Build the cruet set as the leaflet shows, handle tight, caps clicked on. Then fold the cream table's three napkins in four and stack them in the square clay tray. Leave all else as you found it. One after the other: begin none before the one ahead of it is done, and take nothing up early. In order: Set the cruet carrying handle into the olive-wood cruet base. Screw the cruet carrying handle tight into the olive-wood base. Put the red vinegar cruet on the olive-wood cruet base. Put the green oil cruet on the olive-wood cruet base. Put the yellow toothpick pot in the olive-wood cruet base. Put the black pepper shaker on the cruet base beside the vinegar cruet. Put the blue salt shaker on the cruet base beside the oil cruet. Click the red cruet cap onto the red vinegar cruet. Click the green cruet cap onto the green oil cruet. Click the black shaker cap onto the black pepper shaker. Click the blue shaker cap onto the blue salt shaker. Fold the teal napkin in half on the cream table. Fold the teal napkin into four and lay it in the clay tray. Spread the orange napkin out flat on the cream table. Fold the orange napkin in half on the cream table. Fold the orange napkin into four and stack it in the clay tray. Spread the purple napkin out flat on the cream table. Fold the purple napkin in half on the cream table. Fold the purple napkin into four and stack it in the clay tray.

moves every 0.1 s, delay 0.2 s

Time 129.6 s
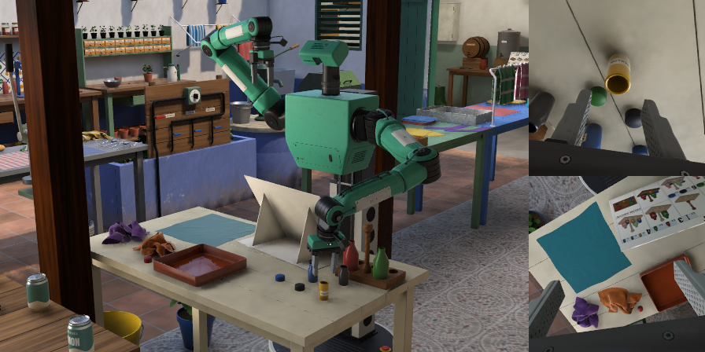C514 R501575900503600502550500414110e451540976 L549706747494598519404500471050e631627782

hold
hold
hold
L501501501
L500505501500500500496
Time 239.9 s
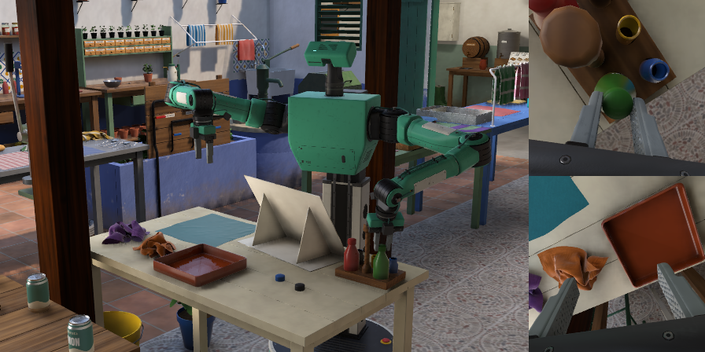C514 R449635842501600500553500415079e417587930 L599696777497596529599500510028e678619807

L501501501
L500501501
L500499501
hold
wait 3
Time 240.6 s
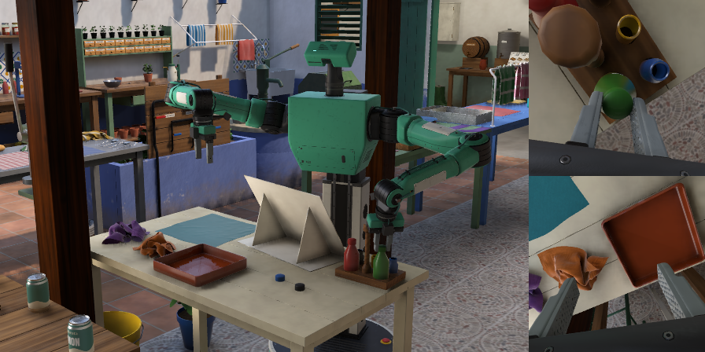C514 R449635842501600500553500415079e417587930 L599696777497596529599500510028e678620807

hold
L501500501
L501502501
L500505501
L500506501
L501507501
hold
L501507501
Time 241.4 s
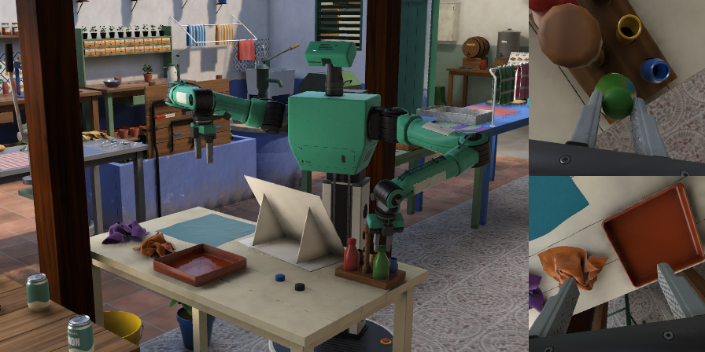C514 R449635843501600500553500415079e417587930 L598697777497596529599500510028e678620806

hold
L501507501
L501507501
hold
L501507501
hold
L501507501
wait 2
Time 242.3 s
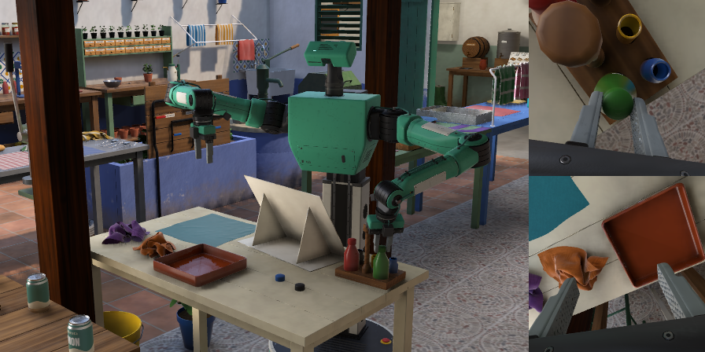C514 R449635843501600500553500415079e417587930 L599697777497596529599500511029e678620806

L501500500500500500500
hold
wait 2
L501499501500500500500
hold
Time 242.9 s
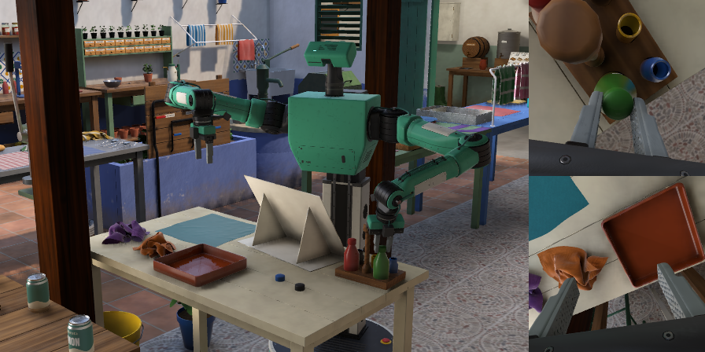C514 R449635842501600500553500415079e417587930 L599697777497595530599500510028e678620806

L500499501
hold
L500499501500500500527
hold
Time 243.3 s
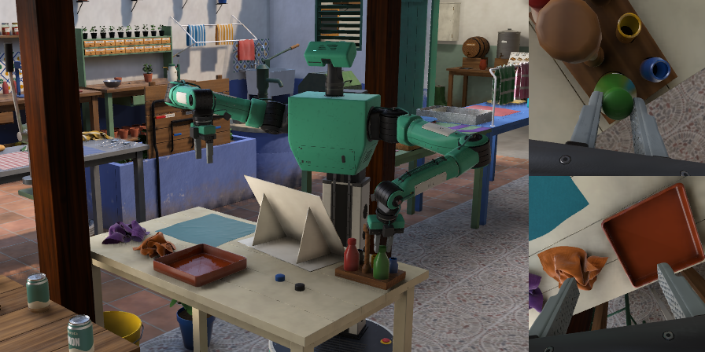C514 R449635842501600500553500415079e417587930 L599697777497595530599500511028e678620806

hold
hold
hold
hold
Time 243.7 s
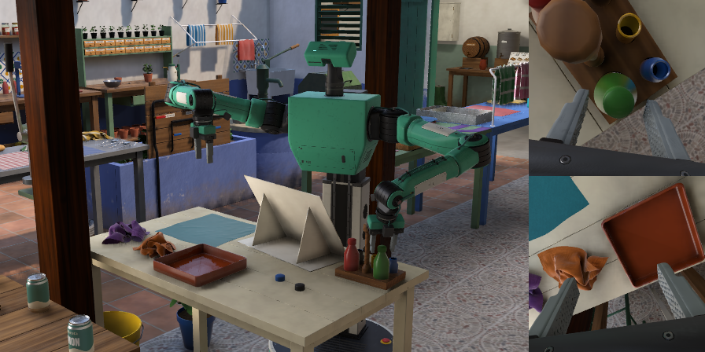C514 R449635842501600500553500415079e417587930 L599697777497595530599500511055e678620806

L501495499499500500500
L500489497
L494481493499502500500
L486476490498504500500
L476480488497508500500
L468490488495512500500
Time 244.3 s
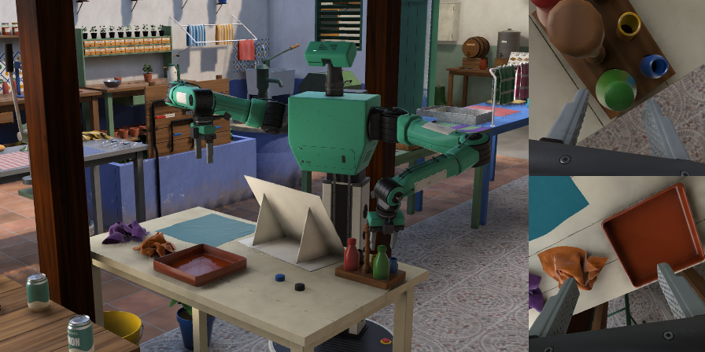C514 R449635842501600500553500415079e417587930 L598693775497596529600500510055e677619806

L460496489494515501500
L457498489494516501500e457499483
L456500489494516501500e454499484
L456502490494516501500e453500486
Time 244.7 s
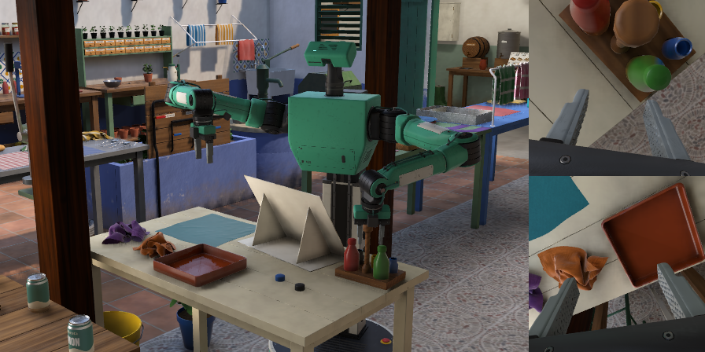C514 R449635842501600500553500415079e417587930 L585688770501597523600500494055e666618800

L457506493494515501500e455504489
L457509496495515502500e458505492
L458515500495515502500
L459520503495514503500
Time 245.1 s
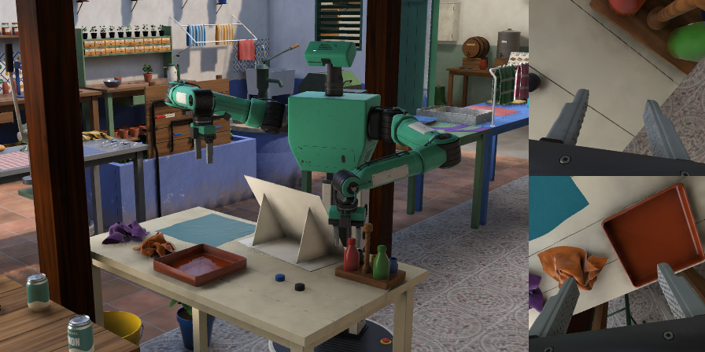C514 R449635842501600500553500415079e417587930 L567689765505599515596499471055e648618794

L460523505495514503500
L461523504495514503500
L462524505495514503500e462513501
L464524505495514503500e466513503
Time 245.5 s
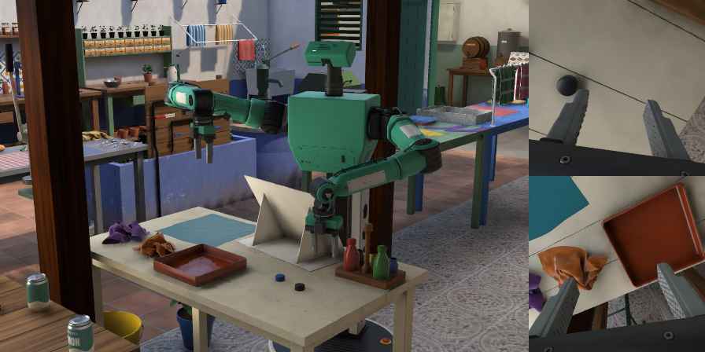C514 R449635842501600500553500415079e417587930 L549697765504600507588500452055e633622792

L472526504496511503500e472516504
L481527503497508502500e477515504
L490523502498505502500e484514503
L496517502499504501500
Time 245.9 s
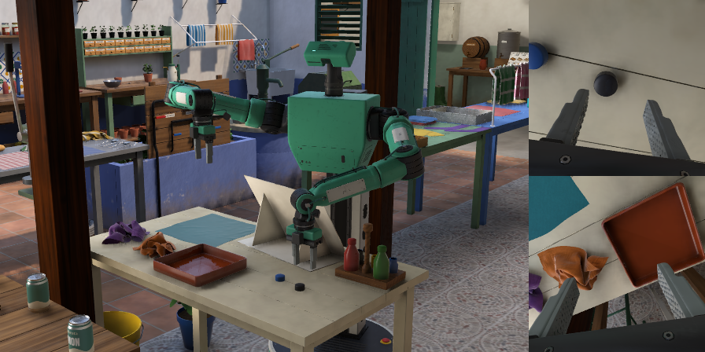C514 R448635842501600500553500415079e417587930 L534708767502600501577499436055e619628793

L500508501
L501503501
hold
hold
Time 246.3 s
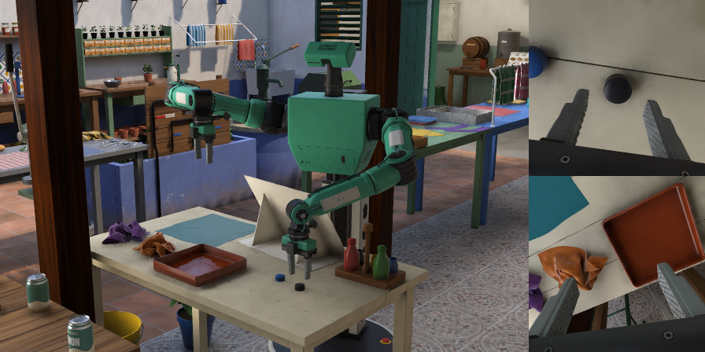C514 R448635842501600500553500415079e417587930 L531715767501600499573499432055e615632794

L501499501500500501497
L502501501
L502503500
L501505500
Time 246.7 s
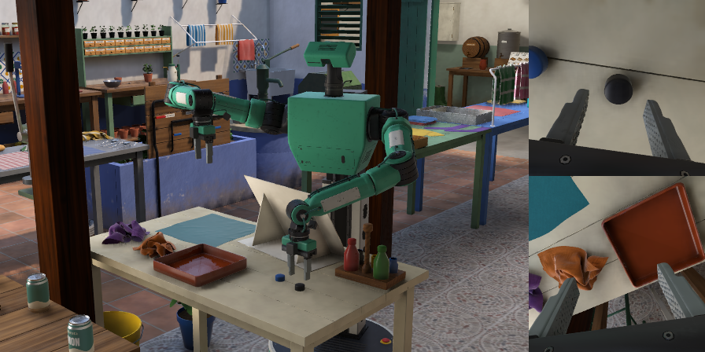C514 R448635842501600500553500415079e417587930 L531716767500600499573499432052e616632794

L501505500
L501505501
L502505500500500500497
L502505500
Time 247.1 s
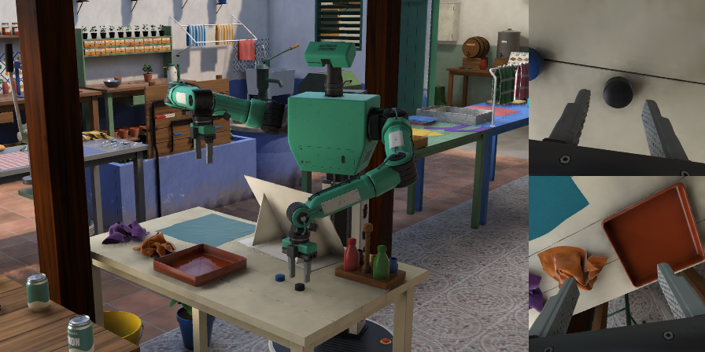C514 R448635842501600500553500415079e417587930 L531718767500600499573499432052e615633794

L501505500
L501505501
L501505501
L501505500500500501497
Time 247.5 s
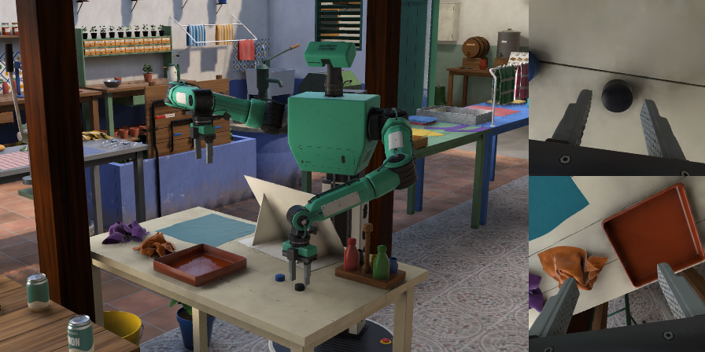C514 R449635842501600500553500415079e417587930 L531721767500600499573499432049e615635795

L501505500
L502504500
L501504501
L501505501501499500500
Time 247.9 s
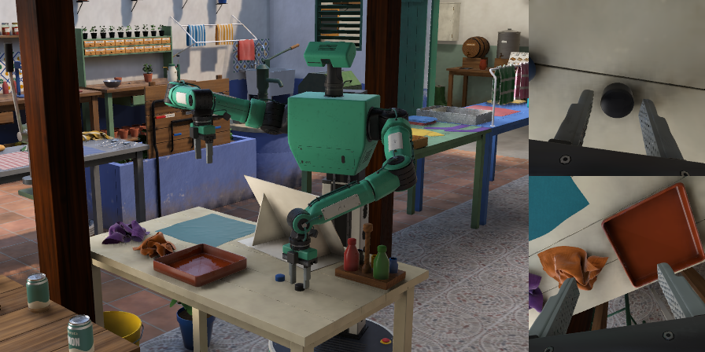C514 R449635842501600500553500415079e417587930 L531723767500600499573500432046e615636795

L501505501
L501505500500500500497
L501505500
L502505501
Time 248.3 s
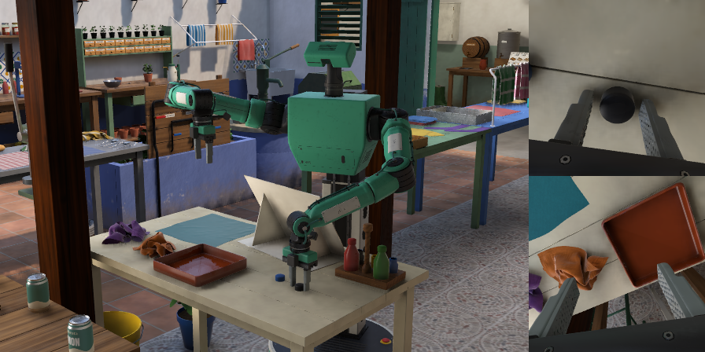C514 R448635842501600500553500415079e417587930 L531725767500600500574501432046e614638796

L501499501
hold
hold
L502499500
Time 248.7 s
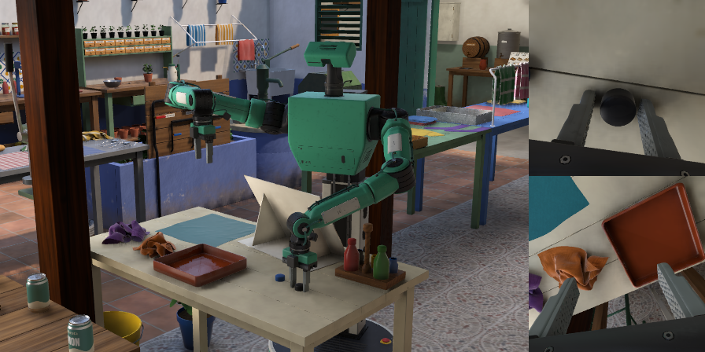C514 R449635842501600500553500415079e417587930 L531726767499600500573500432043e614638796

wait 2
L502498500500500500495
L502498500500500500460
L502498500500500500460
L501499501500500500490
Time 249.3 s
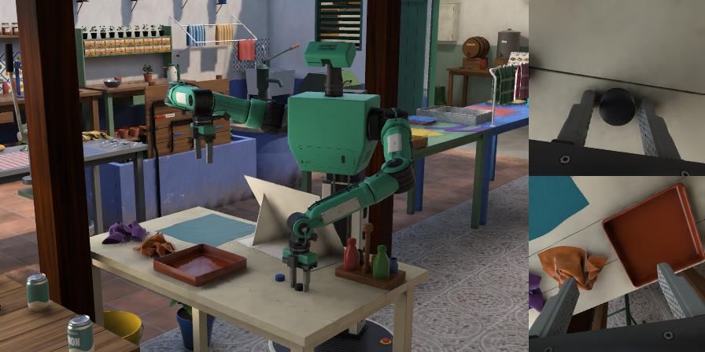C514 R449635842501600500553500415079e417587930 L531726766500600500573500432042e614638796

L501499501500500500490
L501499501500500500490
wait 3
L502491500
L504481500
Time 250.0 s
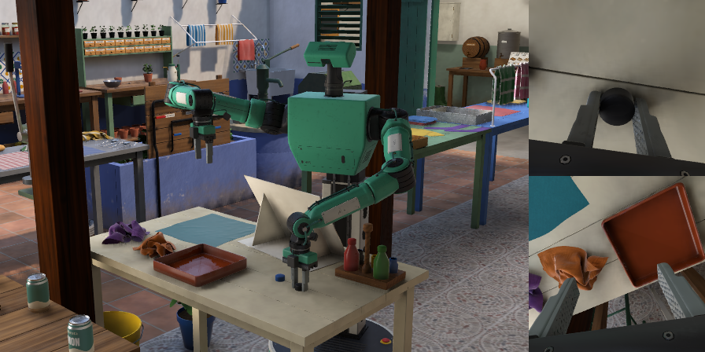C514 R449635842501600500553500415079e417587930 L531726766500600500573500432032e614638796

L506470501
L510464502
L515460503e518478494
L519460505e523477495
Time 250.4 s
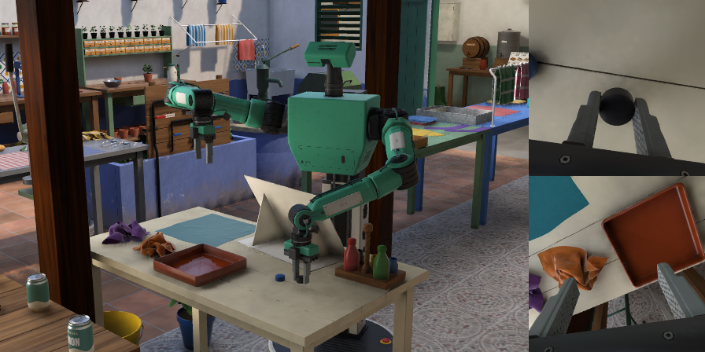C514 R448635842501600500553500415079e417587930 L533717767500600500573500432032e617635795

L521460506e524478496
L523460506e524479497
L523461507
L524463509
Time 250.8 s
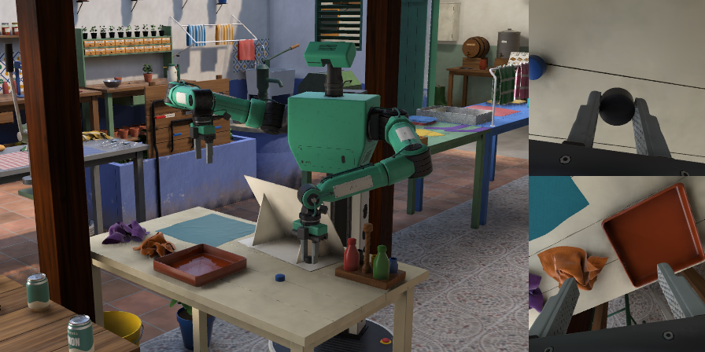C514 R449635842501600500553500415079e417587930 L540701768500600500573500432032e627625793

L527471516
L531480523
L533489529
L533495531e532494506
